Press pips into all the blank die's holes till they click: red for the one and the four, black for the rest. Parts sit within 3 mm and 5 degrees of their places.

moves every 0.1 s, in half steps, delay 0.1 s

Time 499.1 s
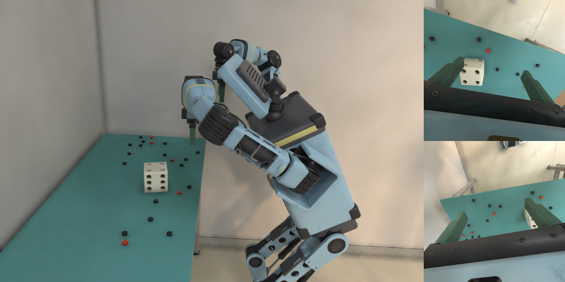C523 R513608632500600499505499400110e573571678 L487630560499600500505500400110e510588487

hold
B505497504
B516491513
B529483523
B538478529
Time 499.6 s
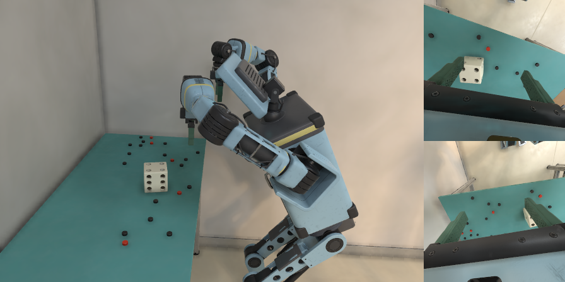C523 R505607631500600500509500400110e562571681 L481630559498600500508501400110e506588488

B539478530
B532482525
B519489516
hold
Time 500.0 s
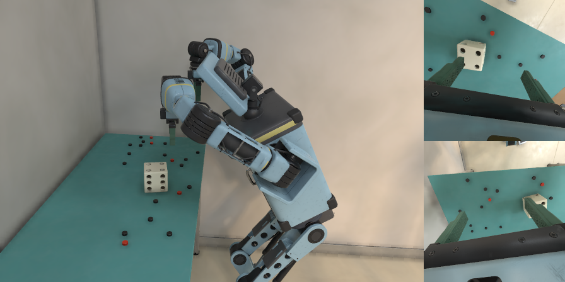C523 R483608632501600499516499401110e538571685 L465631558500600500516500401110e497588488

hold
hold
hold
hold
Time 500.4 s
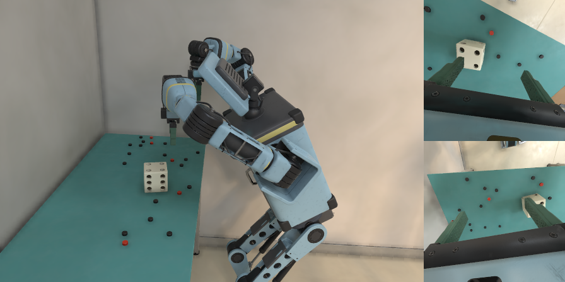C523 R485608632500600499516499401110e539571685 L467630558499600500516500401110e498588488

hold
hold
hold
hold
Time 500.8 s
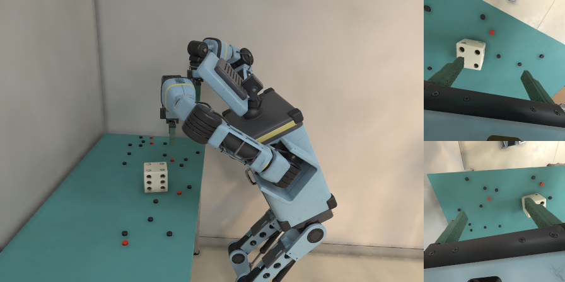C523 R485608632500600499516499401110e539571685 L466630558499600500516500401110e498588488

hold
hold
R500502504500502500500
R497504514499504502500
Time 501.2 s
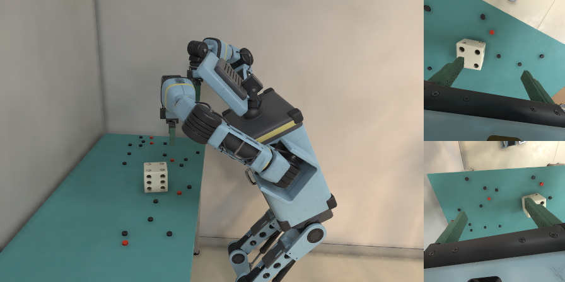C523 R484608632500600499515499401110e538571685 L466630558499600500516500401110e497588488

R496508527497506501500
R493512537497510501500e512520521
R491516545496512503500e516524526
R493522550496514503500e517534533
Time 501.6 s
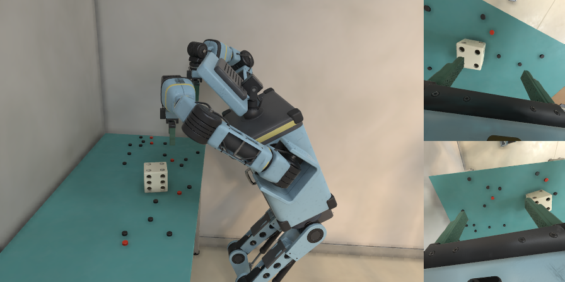C523 R483610640499600497508497400110e541576690 L466630558499600500516500401110e497588488

R492530556495514502500e515544537
R490538560495516502500e514552540
R490546560496516500500e509556540
R489554557494514499500e505562540
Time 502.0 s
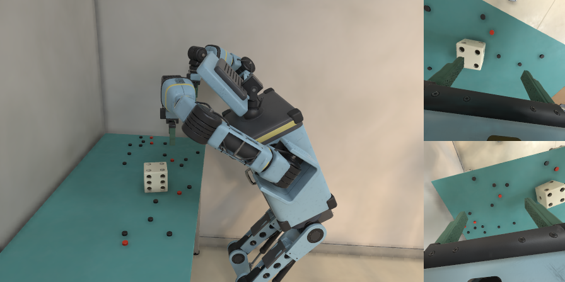C523 R481619653497600493496493400110e544587699 L466630558499600500516500401110e497588488

R488562552494512499500e501570538
R488570543495510497500e494574535
R487576531496508496500e487576531
R485580522496504496500e479576525
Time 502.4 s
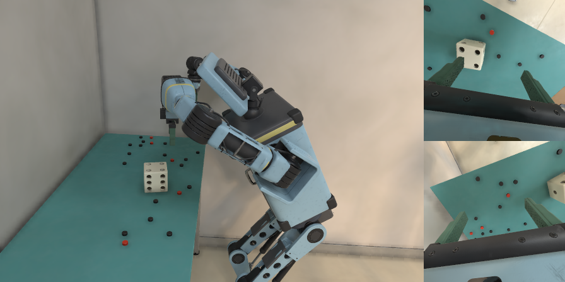C523 R478634663499599488488488401110e542604707 L466630558499600500516500401110e497588488

R482582509498500495500e470578521
R480578495500498496500e462576514
R478576482499494497500e456572507
R478572473501492498500e450568502
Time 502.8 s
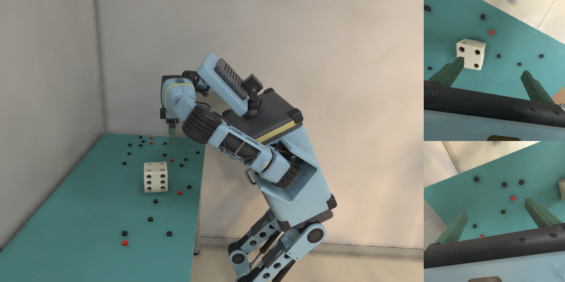C523 R474652663503599487489487401110e534620711 L466630558499600500516500401110e497588488

R478566464503490499500e445560497
R476558459504488500500e443554489
R479552456506486501500e442546487
R480544454508484502500e444534483
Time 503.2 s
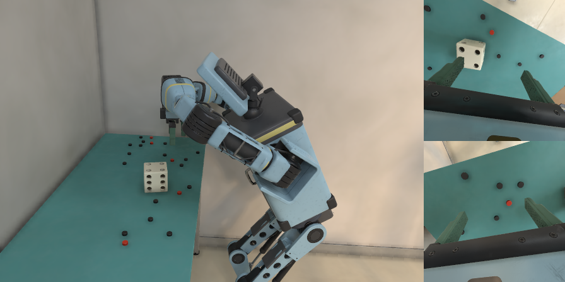C523 R469666654504599490498490400110e522633709 L466630558499600500516500401110e498588488

R482534455507484504500e447526480
R483528458506486505500e455520482
R486524462506488505500e460516482
R489518468507490504500e462510481
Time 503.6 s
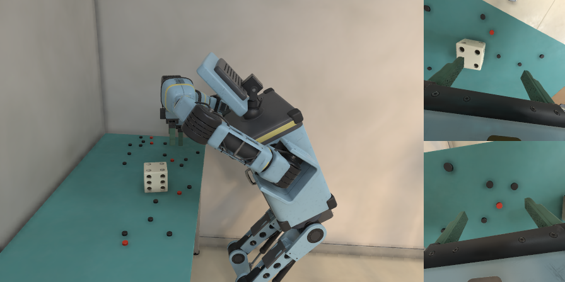C523 R466673644502600496510496401110e511638704 L466630558499600500516500401110e497588488

R491514473505490503500e471508486
R493510479503492504500e478504487
R496506485503494504500
R499504493
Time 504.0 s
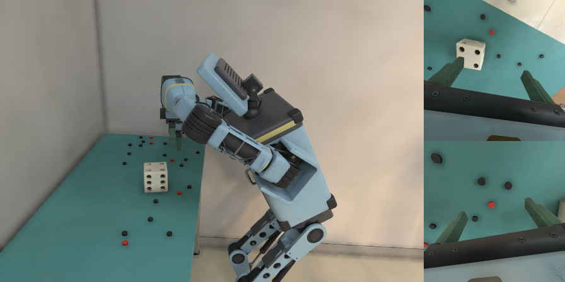C523 R464675640500600500516500401110e506639701 L466630558499600500516500401110e497588488

hold
R500500500
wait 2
R495498502500502500460 L506510505500500500460
R489496504500504500460 L513526513500500500460
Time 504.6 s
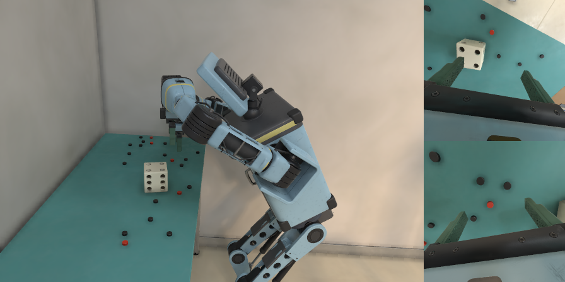C523 R464676639500600500516500401110e505639701 L466630558499600500516500401110e497589488

R481502506500508500460 L517558515500500500460
R476510508500512500460 L517586515500500500460
R479518507500512500462 L514598512500500500460e481534497
R481524506500512500500 L513600511501500498473e482534500
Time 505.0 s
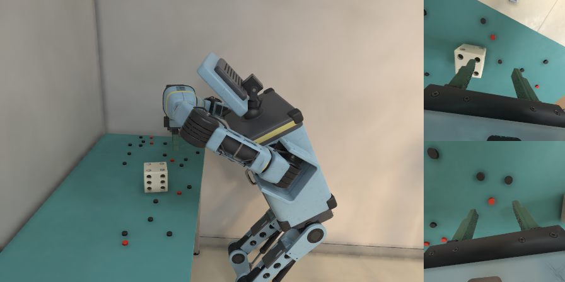C523 R460677641500600500509500400053e505640701 L470645561499600500516500401056e494595488

R484530505500512500500 L511600510
R489532504500512500500 L508602506
R489530504500512500500 L506600505500500500500
R492530503500512500500 L506598505
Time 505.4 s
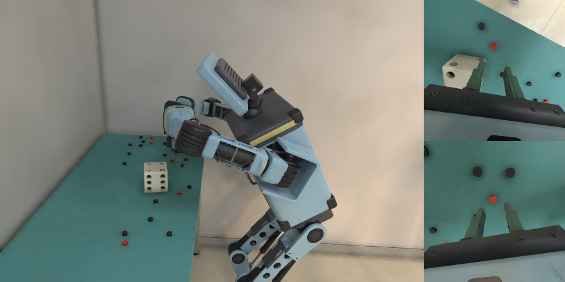C523 R457683642500600500500500400036e505642700 L472668563500600500516500401036e489605489

R495530502500512500500 L504594504e486538511
R496528500500510500500 L504584502
R496520500500508500500 L504560502
R497510501 L502536501
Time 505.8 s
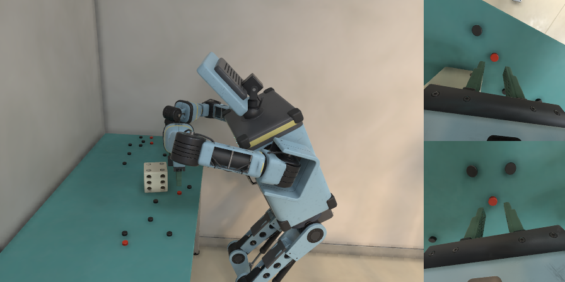C523 R455690642501600500491501400036e505643700 L473687564500600500516500401036e487613491

R500504500 L500514500
L500504500
hold
hold
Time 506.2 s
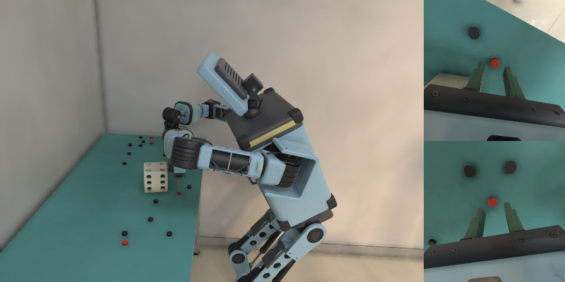C523 R455691642500600500490500400036e505644700 L473690564500600500516500401036e486614491

L503514499
L504528500498500499500
L502526501
L500516500
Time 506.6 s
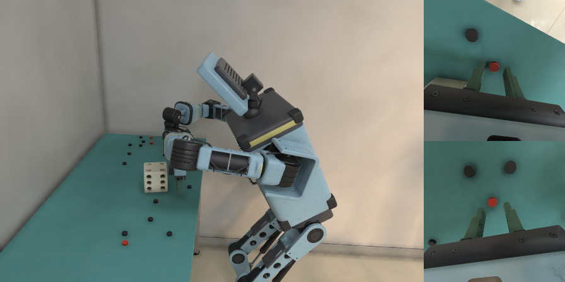C523 R455691642501600500490500400036e505644700 L473695564500600500516499401036e486617492

hold
L500502500
L500500500500500500474
hold
